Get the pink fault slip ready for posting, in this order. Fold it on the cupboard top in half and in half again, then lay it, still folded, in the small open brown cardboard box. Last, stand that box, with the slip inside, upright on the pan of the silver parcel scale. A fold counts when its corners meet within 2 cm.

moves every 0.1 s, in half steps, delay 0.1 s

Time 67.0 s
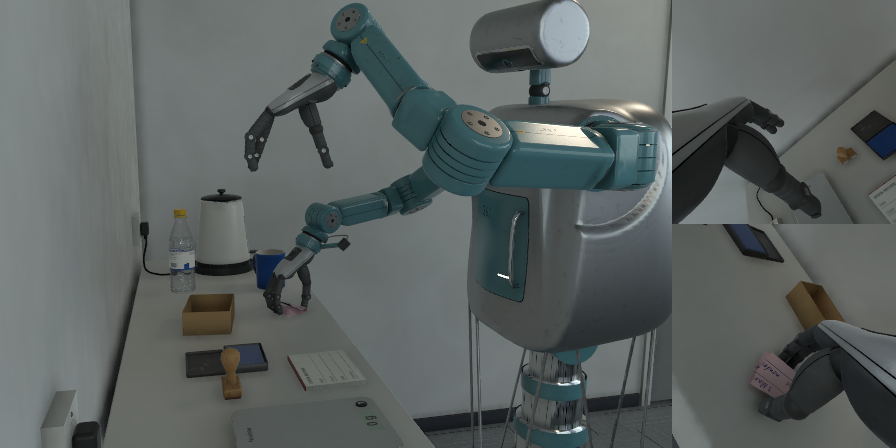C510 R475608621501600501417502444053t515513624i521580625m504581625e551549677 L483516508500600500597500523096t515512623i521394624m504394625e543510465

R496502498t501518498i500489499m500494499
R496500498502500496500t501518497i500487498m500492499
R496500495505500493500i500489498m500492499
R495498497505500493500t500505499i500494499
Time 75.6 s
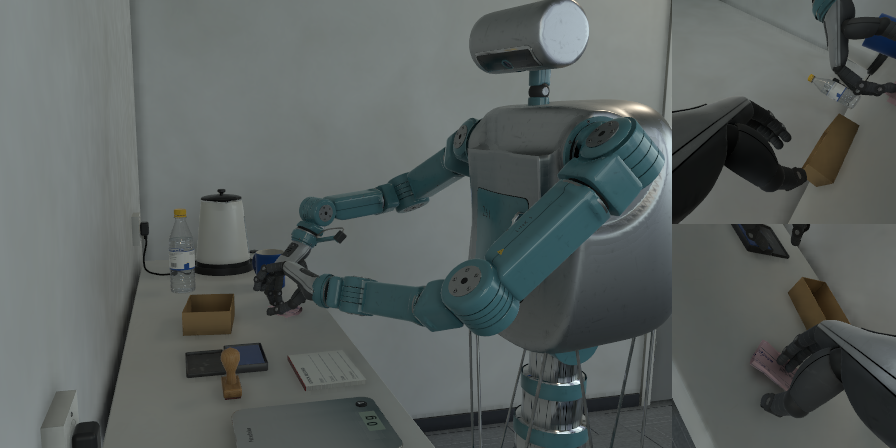C510 R475607624507600505420509441044t515518624i521576625m504576625e549549677 L466590576424558528540577450040t515480625i521426625m504426625e556567494

R500504500
hold
hold
R514502502500508500500i500501500
R530502502500516500500e518482519
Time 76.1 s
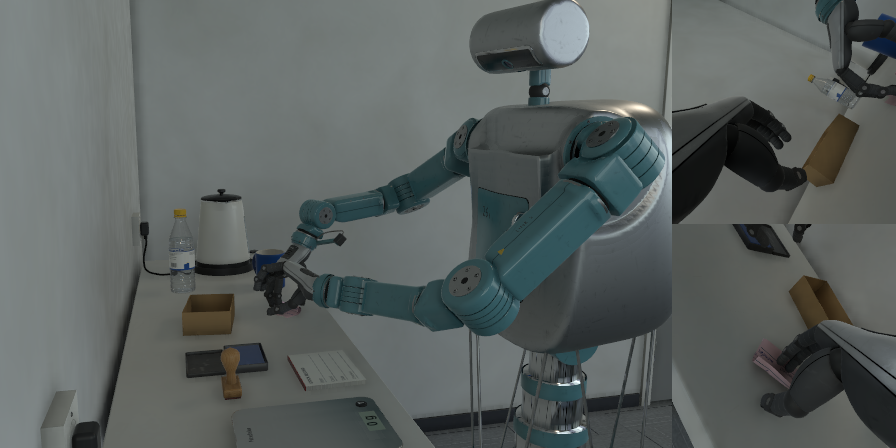C510 R475607624507600505420508441044t515518624i521576625m504576625e550549678 L466590576424558528540577450040t515480625i521426625m504426625e556567494

R539502504500518500500
R539502504500518500500
R537502504500520500500
R537502504500520500500
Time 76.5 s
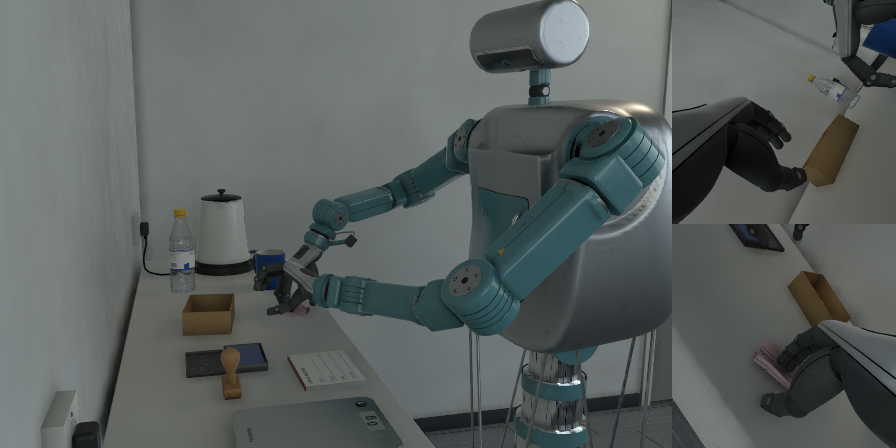C510 R482607624506600504413507451044t515518624i521577625m504576625e554545681 L466590576424558528540577450040t515480625i521426625m504426625e556567494

R539502504500520500500
R539502504500520500500
R537502504500520500500
R537502504499518498500
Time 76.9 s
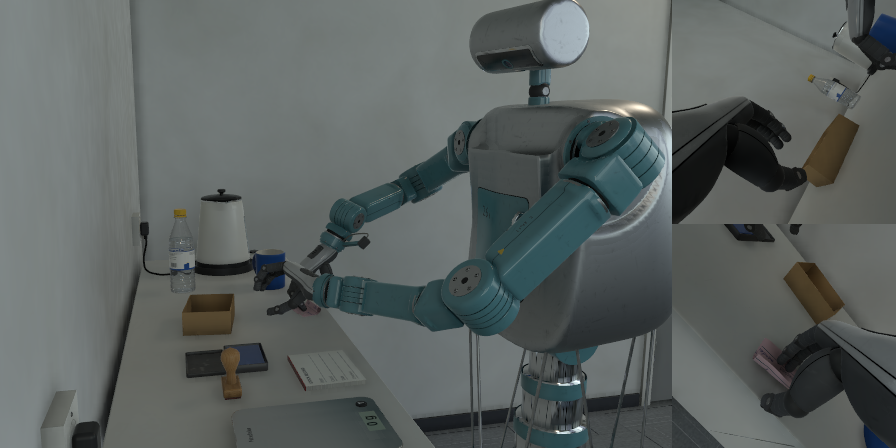C510 R490607625506600503407506464044t515518624i521577625m504576625e558542685 L466590576424558528540577450040t515480625i521426625m504426625e556567494

R537502504499518498500i500499500
R535502505502518499500
R522502502502512499500
hold
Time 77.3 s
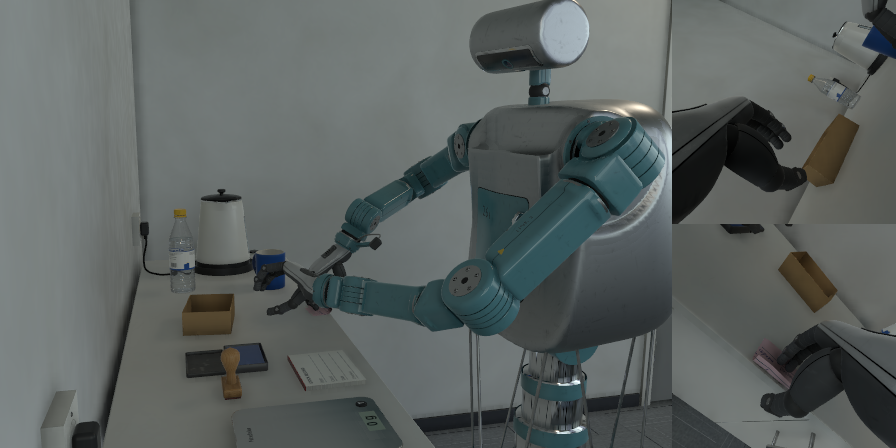C510 R498607626506600501403506478044t515518624i521576625m504576625e562539687 L466590576424558528540577450040t515480625i521426625m504426625e556567494

hold
hold
R509508505497498515500
R518512506494498531500
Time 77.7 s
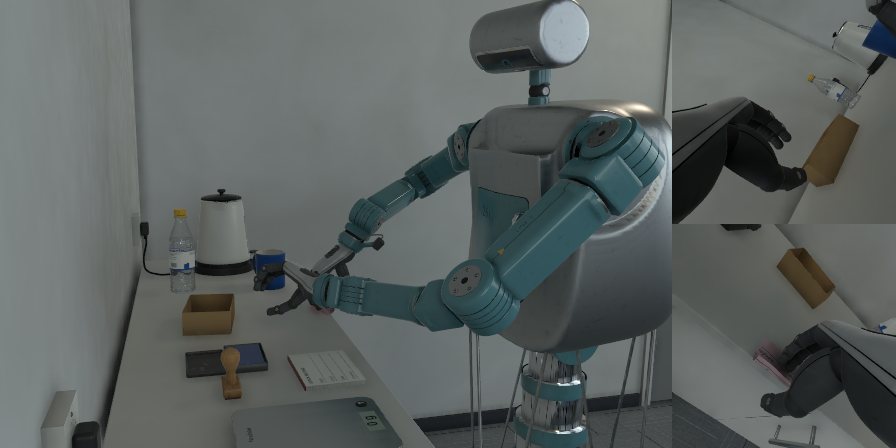C510 R498608626502600500402502479044t515518624i521576625m504576625e564538688 L466590576424558528540577450040t515480625i521426625m504426625e556567494

R518514503492496535500
R510512500491498533500
R506512501491500533500
R506512501492500535500m501500501
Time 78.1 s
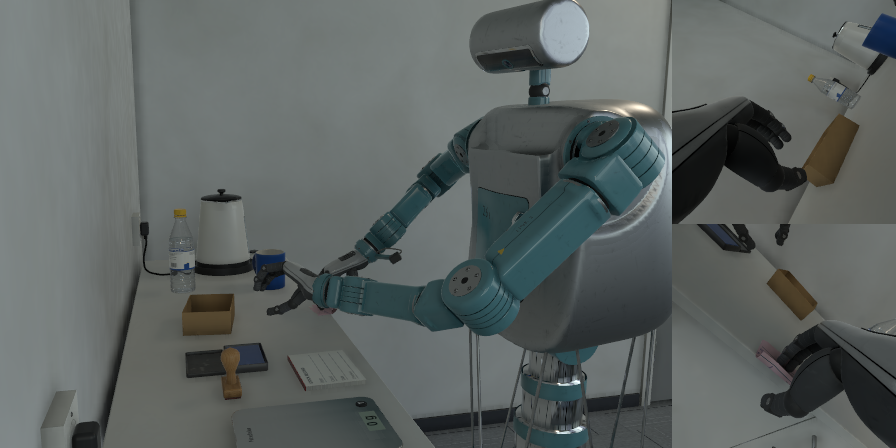C510 R500610626476597494405476478044t515517624i521576625m504576625e575541689 L466590576424558528540577450040t515480625i521426625m504426625e556567494

R507512502492500535500
R504512502492500535500
R503512503493500536500
R503512503493500536500e614586409
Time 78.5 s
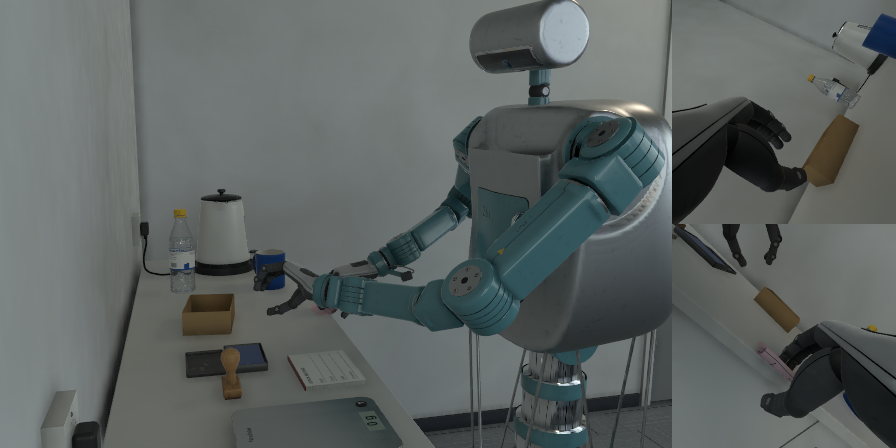C510 R500612626452587489415451480044t515517624i521576625m505576626e597556679 L466590576424558528540577450040t515480625i521426625m504426625e556567494

R504510502492500532500m499500500e600580391
R501508502494500525500e584576371
R501510502496500521500
R504514502496500524500m500500499
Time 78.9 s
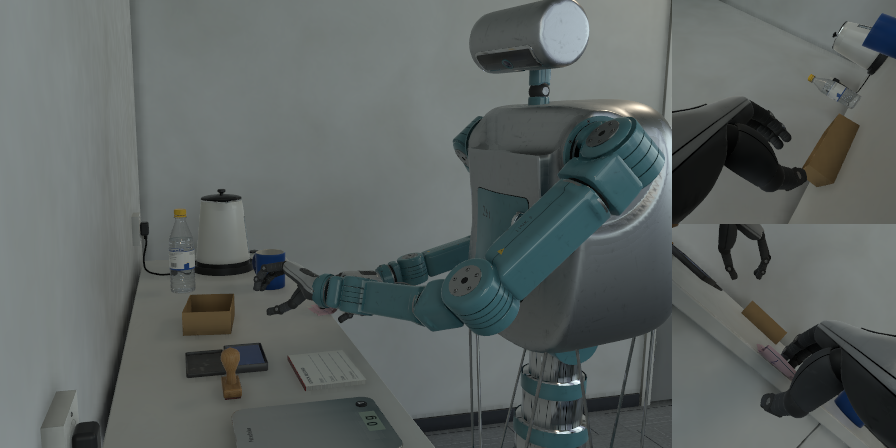C510 R500613627437576485426435482044t515517624i521576625m504576626e612569661 L466590576424558528540577450040t515480625i521426625m504426625e556567494

R507516499493500526500t500501500i500499500m500498499
R506510495493500523500t500503500i500498500
R502502496496500514500t500501500i500499500m500499500e493510459 L500500500
R497498497i500498500m500498500
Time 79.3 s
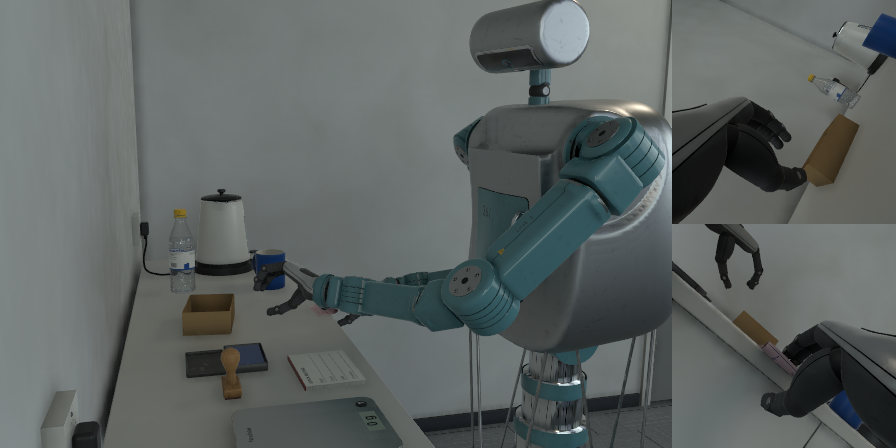C510 R500614627425563483438423485042t515519624i521576625m504576625e616581625 L466590576424558528540577450040t515480625i521426625m504426625e556567494

R496498498500500503500t500504500i500497500e500500510
R496496498498500504500t500503500m500497500e499500508
R497496500t500504500i500495500m500495500e499500508
R497496500500500503500t500504500i500495500m500495500e499500506 L500500500
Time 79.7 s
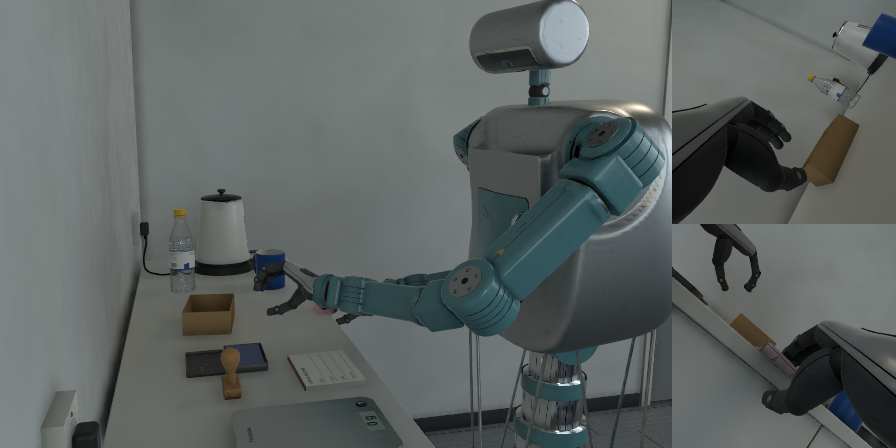C510 R499614626423562482440421486037t515522624i521573625m504573625e616581627 L466590576424558528540577450040t515480625i521426625m504426625e556567494

R497496500500500503500t500504500i500495500m500495500e499500506
R497496500500500503500t500504500i500495500m500495500e498500501
R497496500500500503500t500504500i500495500m500495500e499500498
R496496498498500504500t500504500i500494500m500495500e497502500
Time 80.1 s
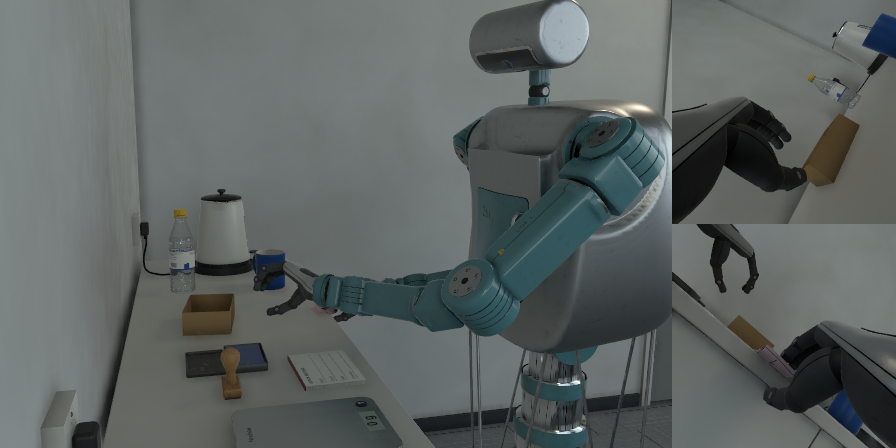C510 R499613626422560482441420486027t515526624i521568626m504568625e616581627 L466590576424558528540577450040t515480625i521426625m504426625e556567494

Rt500504500i500494500m500495500e498500501
R499496498500500503500t500504500i500495500m500495500
R500496500t500504500i500495500m500495500
R501496502t500504500m500496500
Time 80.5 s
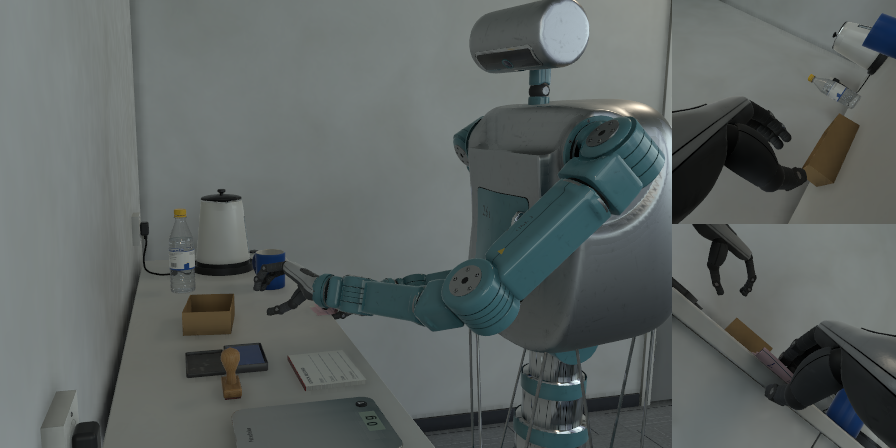C510 R499612626421558482443419487017t515530624i521562626m504562626e615581627 L466590576424558528540577450040t515480625i521426625m504426625e556567494

R501496502t500502499i500497499m500499499
R502496499498500501500t500506498i500494498m500497499
R502496499t499503500i500496500m500496500
R500494500i500496500
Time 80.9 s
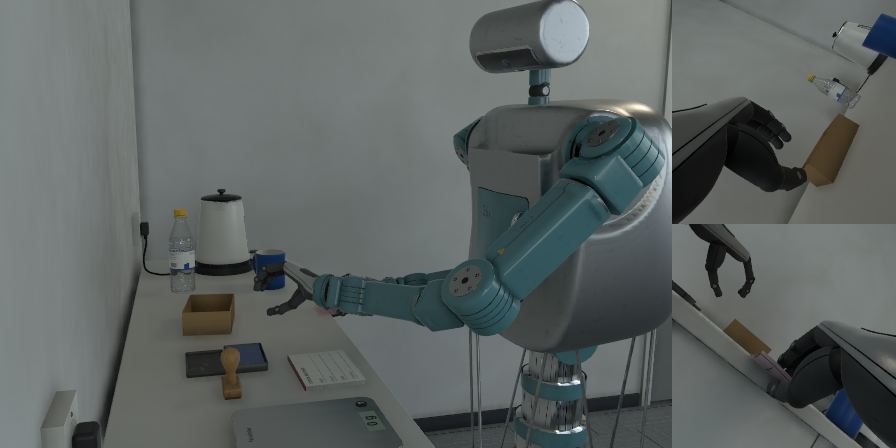C510 R499611626421558481444418487008t516535623i521557625m504559625e616581627 L466590576424558528540577450040t515480625i521426625m504426625e556567494

R501494502501500502500t500501501i500496500m500496500
Rt500503500i500495500m500495500
Rt500505500i500495500m500495500
Ri500495500m500495500
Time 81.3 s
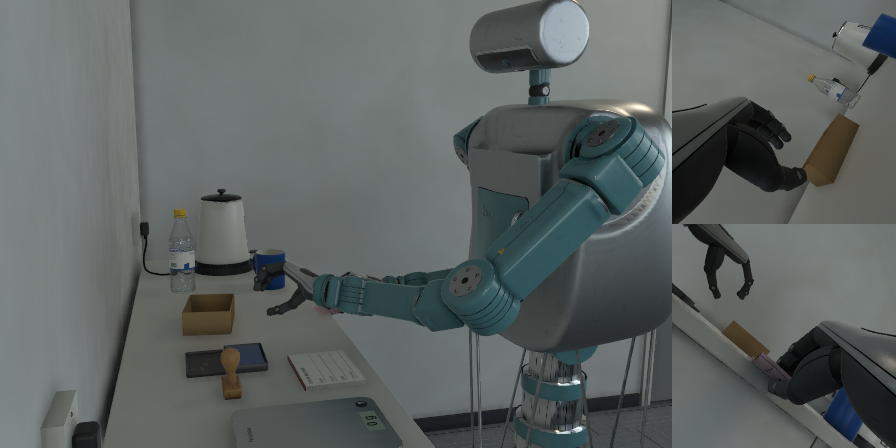C510 R499610626420557482444418487001t515537624i521553626m504553626e616581627 L466590576424558528540577450040t515480625i521426625m504426625e556567494

Rt500505500i500494499m500494500
Rt500507500i500494498m500494499
Rt500506498i499494498m500496498
Rt501513496i499492497m501495497
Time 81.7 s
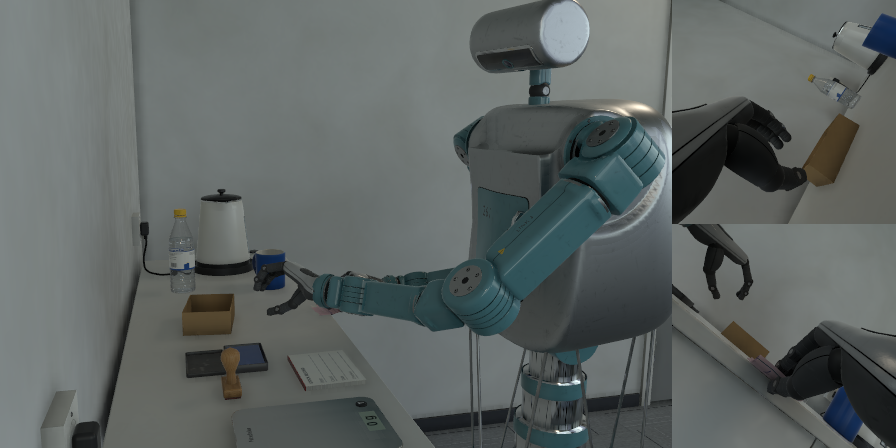C510 R499609626420557482445418487000t515536626i522551626m503551627e616581627 L466590576424558528540577450040t515480625i521426625m504426625e556567494

Rt501515495i499491497m501494497
hold
R500504500499500496500
R497502500503500485500
R497500500507500477500
